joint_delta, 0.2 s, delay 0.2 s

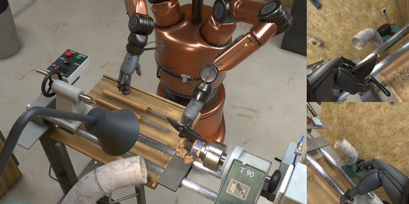R joints -18 38 13 87 117 -45 -117, 572 18 358, 0 0 -100, 100 0 0, 81, tips 13 -10 103, 18 89 104, 3 90 105, -11 90 102. L joints 49 42 47 115 -128 28 97, 546 225 207, 13 -16 -98, -99 -9 -12, 33, tips 13 -9 104, 12 -74 105, 5 -37 62, -8 -34 55. Torso joints 131. Camera 1360 607 1370, -55 -35 -76, -50 86 -4

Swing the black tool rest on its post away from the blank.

R499499500502499500501500 L500499499498503497497484t500500500i501513500m500500500r500500500
